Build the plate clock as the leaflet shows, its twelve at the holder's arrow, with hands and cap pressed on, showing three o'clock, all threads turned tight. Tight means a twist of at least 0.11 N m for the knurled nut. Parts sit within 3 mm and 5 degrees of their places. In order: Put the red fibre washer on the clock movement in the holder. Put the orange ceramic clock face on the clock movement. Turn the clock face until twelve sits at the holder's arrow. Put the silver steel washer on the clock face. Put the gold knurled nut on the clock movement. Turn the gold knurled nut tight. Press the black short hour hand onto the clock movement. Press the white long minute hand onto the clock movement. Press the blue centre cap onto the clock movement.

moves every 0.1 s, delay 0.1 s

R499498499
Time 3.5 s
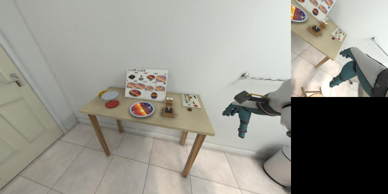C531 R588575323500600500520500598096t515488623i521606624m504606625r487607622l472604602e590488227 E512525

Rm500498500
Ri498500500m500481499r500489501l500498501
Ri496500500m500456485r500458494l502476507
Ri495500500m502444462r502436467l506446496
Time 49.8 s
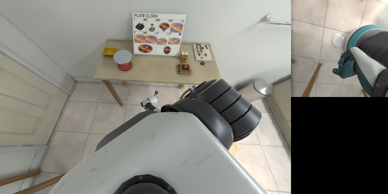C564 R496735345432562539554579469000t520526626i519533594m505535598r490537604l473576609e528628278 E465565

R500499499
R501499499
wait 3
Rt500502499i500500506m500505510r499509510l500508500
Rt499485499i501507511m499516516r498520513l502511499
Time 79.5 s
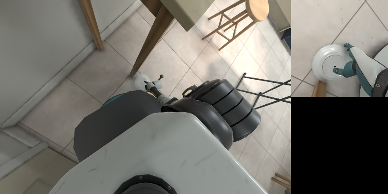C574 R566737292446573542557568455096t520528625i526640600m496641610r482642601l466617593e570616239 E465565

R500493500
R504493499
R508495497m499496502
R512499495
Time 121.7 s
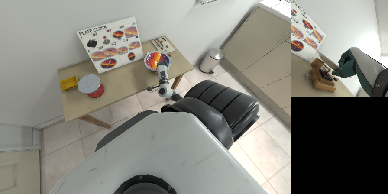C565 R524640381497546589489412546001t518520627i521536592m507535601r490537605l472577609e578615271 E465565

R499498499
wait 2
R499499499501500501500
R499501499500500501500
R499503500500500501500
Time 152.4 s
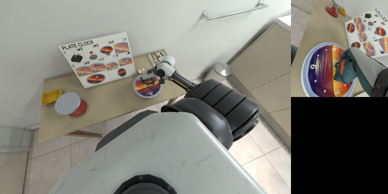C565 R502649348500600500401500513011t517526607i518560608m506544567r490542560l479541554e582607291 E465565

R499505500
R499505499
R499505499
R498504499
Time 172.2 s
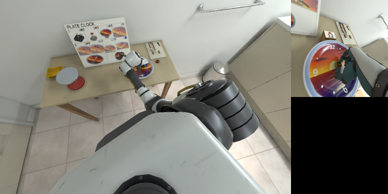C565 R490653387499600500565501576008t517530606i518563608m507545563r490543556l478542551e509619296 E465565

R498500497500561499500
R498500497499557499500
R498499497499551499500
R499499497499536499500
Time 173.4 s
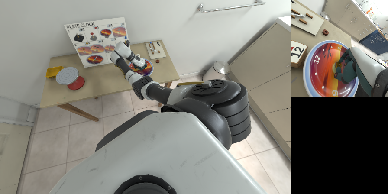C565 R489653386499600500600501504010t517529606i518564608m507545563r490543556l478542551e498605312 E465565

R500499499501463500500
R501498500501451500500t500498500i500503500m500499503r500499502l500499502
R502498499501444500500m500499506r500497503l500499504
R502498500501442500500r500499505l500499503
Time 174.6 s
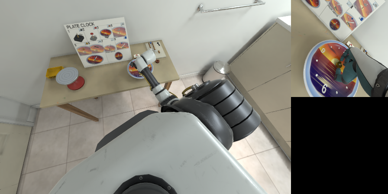C565 R489653387501600500440501580015t517526606i517568607m507543574r490540566l479539560e537622298 E465565

R498498500499442501500
R498498500499442501500
R498497500499442501500
R498497499499442501500
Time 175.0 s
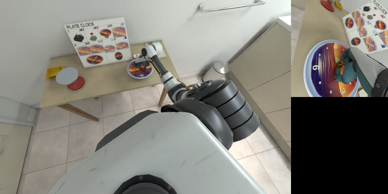C565 R488653387501600501401500514015t517526606i517568607m507543575r490540566l478539560e542613313 E465565

R498497498499442500500
R498498498499445500500
R498497498500449500500
R499497497500455500500
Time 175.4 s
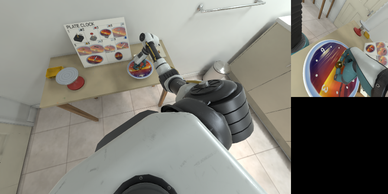C565 R488653387500600500418500443015t517526606i517568607m507543575r490540566l478539560e526601327 E465565

R500497496500470500500
R500497497499486500500
hold
hold
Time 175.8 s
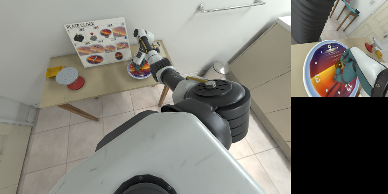C565 R488653387499600500436499423015t517526606i517568607m507543575r490540566l478539560e518593332 E465565

hold
R499498499501504499500t501505500i500495500
R499497499501509499500
R501497498500516499500
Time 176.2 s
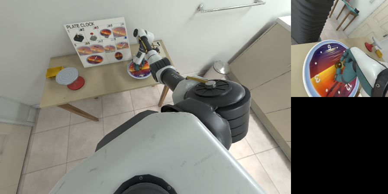C565 R488653387500600500432500426011t517528607i517565607m507543575r490540566l478539560e519595331 E465565

R502498498500523500500t500498500i501495500
R502499499500536500500
R501499499501547500500t500499500i500499500
R502499499501554500500t500503498i500498498m500500498r500500498l500500498
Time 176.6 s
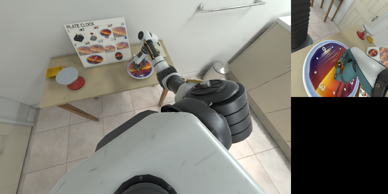C565 R488653387501600500407501463010t517527607i518562608m507543575r490540566l478539560e532605323 E465565

R502499499501557501500t500504498i500497498m500500497r500500497
R501499500501558501500t501505498i501495498l501500497
R501499500501558501500t501503499m500500497r500500497
R501499499500558500500t500503499m500500497l501501498
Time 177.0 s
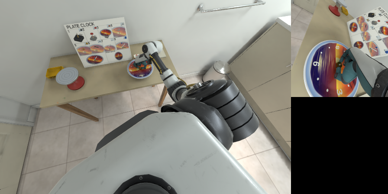C565 R489653387500600500408500540008t518530606i518563607m507544571r490540563l479539557e543616308 E465565

R501499499500558500500t500504499i501494498m500500497r500501497l500501498
R500500499501558500500t500504498i501493497m500500497l500500498
R501500498501558499500t500505498m500500497r500501498l500500498
R500500498500558499500
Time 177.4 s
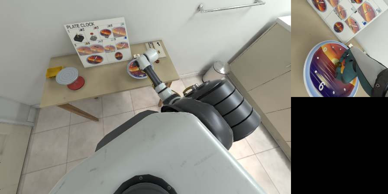C565 R489653387499600500463500593008t517530606i518563608m507544568r490541560l479540555e532624295 E465565

R500500498500558499500t500506497i501491496m500501497r500501498l500501498
R500500498500558499500
R500500498500558498500t501509496i502489495m500501498r499501498l500501498
R500500498500558498500
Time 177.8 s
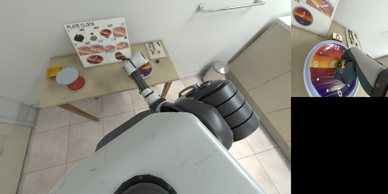C565 R490653387499600500540500592009t518530607i518563608m507545565r490542558l478541553e514622293 E465565

R499500498500558499500m500500498r499501498
R499500498500558499500
R498500498499558499500
R498500498499554499500
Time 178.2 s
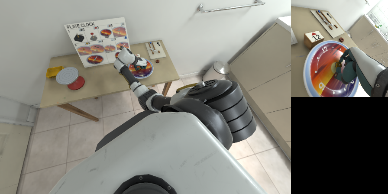C565 R489653386500600501593500537008t517530607i518563608m507545563r489543557l478541552e501612305 E465565

R499500498499547500500
R499499498499530500500
hold
hold
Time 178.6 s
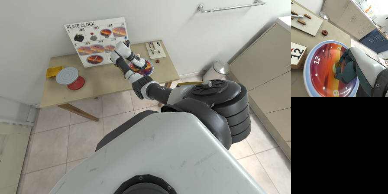C565 R489653386500600501600500493008t517530607i518563608m507545563r489543557l478541552e497603314 E465565

hold
R500500498500496499500t501505498i501494498
R500500498500491499500t500501500i500499500
R500500498500484500500t500498500i500502500
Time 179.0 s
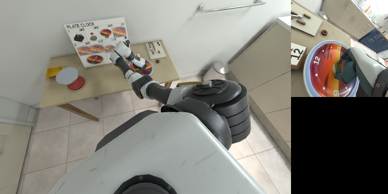C565 R489653386501600501600499498009t518530607i518563608m507545563r489543557l478541552e497604313 E465565

R500500499499477500500t499496500i500504500
R500500499499463500500t499495500i500504500
R501499499500450500500
R501498499500444500500t500499500i499502500m500499504r500499502l500500502
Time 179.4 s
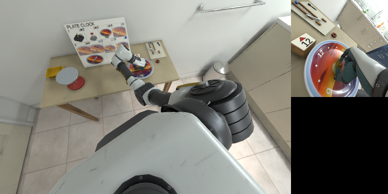C565 R489653386500600500590500543015t517525607i518567608m507545563r489543557l478541552e502613303 E465565

R501497499501443500500m500498507r501497504l501497503
R501498500501442500500m500498508r500498506l501498505
R501499501501442500500m500500506r500499504l500500504
R500498501500442500500m500501505l500500503
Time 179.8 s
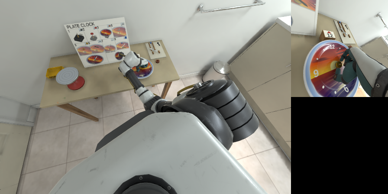C565 R490653387500600500533500594015t517525607i517568608m507543571r490540562l479539556e515622292 E465565

R499498501500442500500r500500502
R499498500500443500500r500500502l501500502
R498499500500442500500r500500502
R498499500500442500500r500500502l501500502
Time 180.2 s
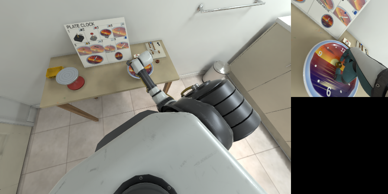C565 R489653387501600500457500590015t517525607i517568608m507544574r490540564l479539558e533623295 E465565

R498499500499442501500r500500502
R498498500499443501500
R498498500499442501500
R498498500499442500500
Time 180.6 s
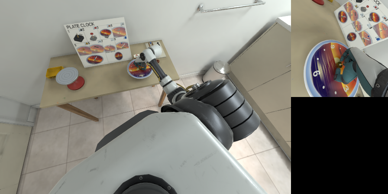C565 R488653387501600501406501533015t517525607i517568608m507544574r490540566l479539560e543616309 E465565

R499497499499442500500
R498497499499443500500
R498497498499445500500
R498497497499448500500
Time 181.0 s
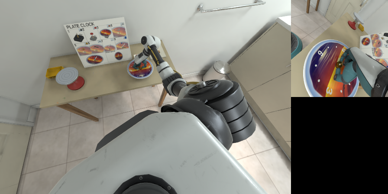C565 R488653387501600501409501458015t517525607i517568608m507544574r490540566l479539560e530605324 E465565

R499497497499455500500
R499497497499471500500
R500497497500486499500
R501498497500497499500
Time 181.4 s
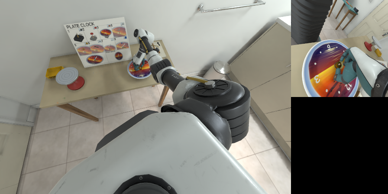C565 R488653387500600500436500423015t517525607i517568608m507544574r490540566l479539560e518594331 E465565

hold
hold
R500498499500504500500t500505500i500495500
R500498499500508500500
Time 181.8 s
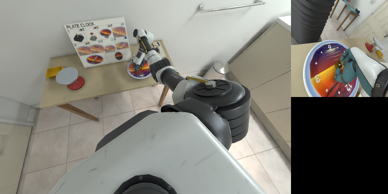C565 R488653387500600500435500424014t517526607i517567608m507544574r490540566l479539560e518594332 E465565

R501498499500516500500i501495500
R501498499500523500500t500499500i501495500
R501499499501536500500t500499499i500498499
R501499499501547500500t501503498i501495497m500500498r500500498l500500498
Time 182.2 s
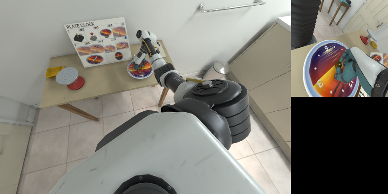C565 R488653387501600500415501448010t517528607i518562608m507544574r490540566l479539560e527602326 E465565

R502498499500555500500t501508497i501493496m500500497r500500497l500500497
R502498500500557501500t501508497i501492496l501500497
R501498499501557501500t502509497i502490496m500500497r500500497l501501497
R501498499501558500500t501508497i502489495m500500497r500500497
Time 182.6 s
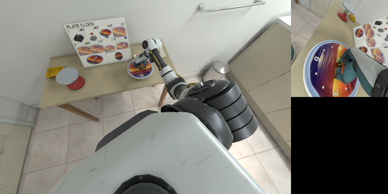C565 R489653387501600500402501520008t517530606i518563608m507544571r490540563l479539557e542614312 E465565

R501499498501558500500m500500497l500500498
R501499498501559500500t501508496m500500497r500500497l500500498
R500499498501559500500m500500497l500500498
R500499498500558500500
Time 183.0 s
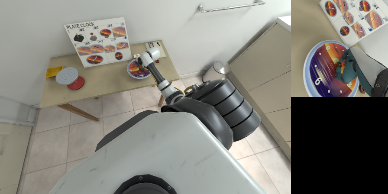C565 R489653387500600500446500584008t517530606i518562608m507544567r490540559l479540554e537622297 E465565

R500499498500558499500m500500497r500501497l500501498
R500499498500558499500
R499499498500558499500
R499499498500558499500t500508496m500501498r500501499l500501499
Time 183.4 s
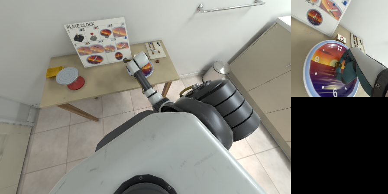C565 R490653387499600500521501598008t518530607i518562608m507544564r490541557l478541552e519623292 E465565

R499499498500559498500
R498499498500559498500
R498499498500558499500r499501499
R498499498500557499500
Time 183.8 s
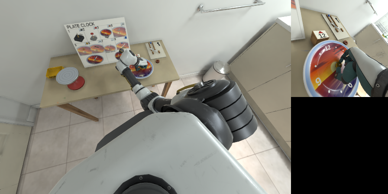C565 R490653386499600501584500554008t517530606i518563608m507545563r490542556l478542551e504615301 E465565

R498499498499553499500
R499499499499546499500
R499498499499530499500
hold
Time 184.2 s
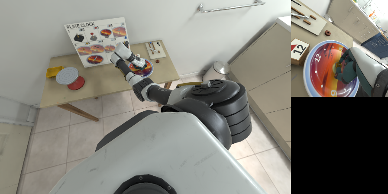C565 R489653386500600501600500495008t517530606i518563608m507545562r489542556l478542551e497603314 E465565

R500498498
hold
Rt501506497i502490495r500501500
R500499498500498500500t500504498i501494497
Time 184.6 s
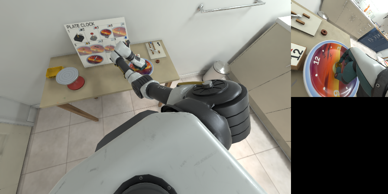C565 R489653386500600500600500493008t517530606i518562609m507545562r489542556l478542551e497603314 E465565

R500499498500495500500t500501500i500499500r500500499
R500499499500489500500t500498500i500502500r500499500
R500499499499482500500t499496500i499504500
R500499499499471500500t499494501i499505500
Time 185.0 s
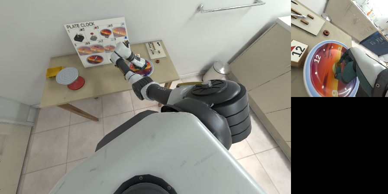C565 R489653386500600500600500507011t517528606i517564609m507545562r490542556l478542551e498606311 E465565

R500499499500458501500t499496500
R501498499501448501500t500499500m500499505r500498502l500499503
R502498499501443500500i500501499m500498507r500499506
R501498500501442500500m500498508l501498506
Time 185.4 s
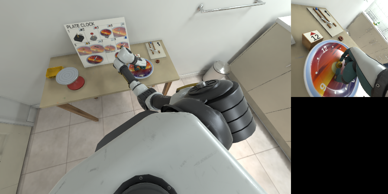C565 R490653386499600500575501566016t516525607i517568609m507544566r490540558l478541553e506617298 E465565

R501499500500442500500i500500499m499500506r500500504
R500498501500442500500m499501505r500500502l500500503
R500498501501442500500r500500502l500500502
R499498501501442500500r500500502
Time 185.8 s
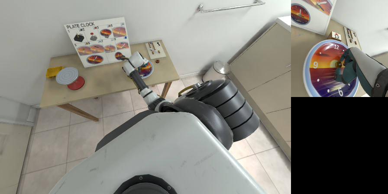C565 R490653387500600500506500600015t517525607i517568608m506544573r490540563l478540558e521624292 E465565

R499499500500442500500r500500502
R498498500499442501500r500500502l501500501
R498499500499443501500r500500502
R498498500499442501500
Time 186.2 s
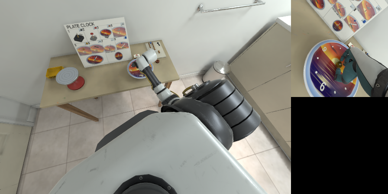C565 R489653387501600500434500575015t517525607i517568608m506544574r490540565l479539559e539621300 E465565

R498498500499442501500
R498498499499442501500
R498498499499442501500
R498498499499443501500
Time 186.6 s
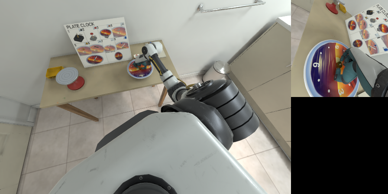C565 R488654387501600501400501506015t517525607i517568608m506544574r490540566l479540559e541612315 E465565

R498497499499443500500
R498497498499445500500
R498497497499451500500
R499497497499461500500
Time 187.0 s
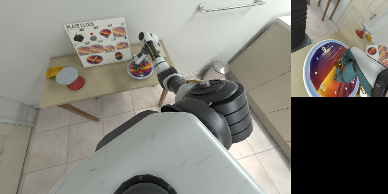C565 R488654387500600500422500438015t517525607i517568608m506544574r490540566l479540559e524599329 E465565

R500496497500477500500
hold
R501498497
hold
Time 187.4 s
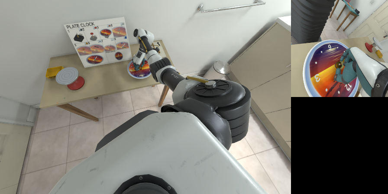C565 R488653387500600500436500423015t517525607i517568608m506544574r490540566l479540559e518594332 E465565

hold
hold
hold
hold
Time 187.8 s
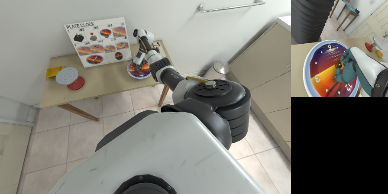C565 R488653387500600500436500424015t517525607i517568608m506544574r490540566l479540559e518594332 E465565

hold
R500498498500504500500t501505500i501495500
R500498498500509500500
R500498498500516500500i501495500
R501498499500523500500t500498500i500495500
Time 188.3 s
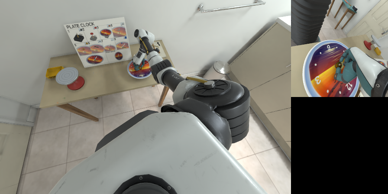C565 R488653387500600500427500431010t517529607i518564608m506544574r490540566l479540559e521597330 E465565

R501498499500536500500i500495500
R501498499501547500500t500499499i500499499
R502498499501554500500t501504498i501496498m500500499r500500499l500500499
R502499499500557500500t501508497i501494496m500500497r500500497l500500497
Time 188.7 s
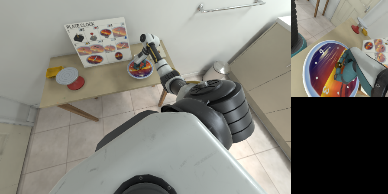C565 R488653387501600500402501483010t517528606i518562608m506544574r490540566l479540559e537609319 E465565

R501499499500557500500t501509497i501492496
R501499499500557500500i502490496m500500497r500500497
R501499499501558500500t501509497m500500497r500500497l501501498
R501500499501558500500m500500497l501501498
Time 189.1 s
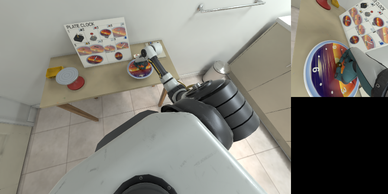C565 R489653387500600499417501556008t517530607i519562608m506544570r490540562l479540556e542618305 E465565

R501500498501558500500m501500497r500500497l501501498
R501500498501557499500i501490495m501500497r500501497l500500498
R500500498500558499500
R500500498500558499500m500500497r500501497l500500498
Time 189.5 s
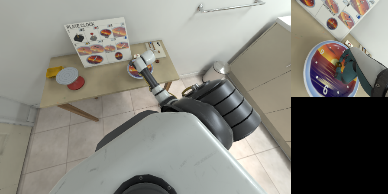C565 R489653387499600500482500598008t517530607i519562608m507544566r490541559l479540554e527624293 E465565

R500500498500558499500
R500500497500558498500
R499500497499558498500t501508496m500501498r500501499l500501499
R499500497499558498500
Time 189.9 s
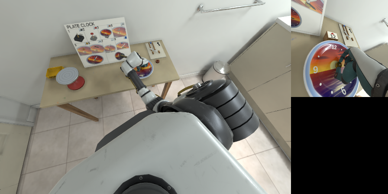C565 R490653387499600500557501582008t517530607i519563608m507544564r490541557l478541552e510620295 E465565

R499500498499559499500
R498500498500557499500r499501499
R498500498500553499500
R499500498499546499500
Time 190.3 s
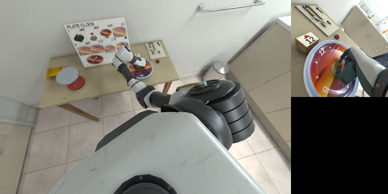C565 R489653386500600501598500520008t517530607i519563608m507545563r490543556l478542551e499609308 E465565

R499500498499530500500
R499500498499514500500
hold
hold
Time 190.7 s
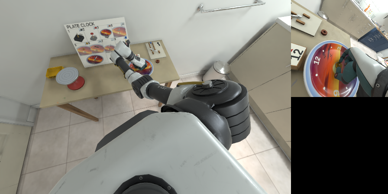C565 R489653386500600501600500493008t517530607i519563608m507545563r489543556l478542551e496602314 E465565

R500498499500500500500
hold
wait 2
R500499498500496500500t502507496i501490495
R500500498499491500500t501503499i500495498
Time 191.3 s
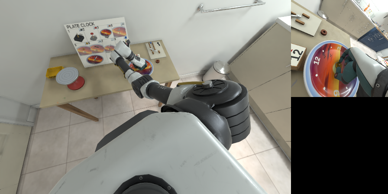C565 R489653386500600501600500494008t517530607i519563608m507545563r489543556l478542551e497603314 E465565

R500500498499484500500t500499500i500501500
R500500498500476500500t499497500i500503500
R500500499500463500500t499495500i500505500
R500500499500451500500
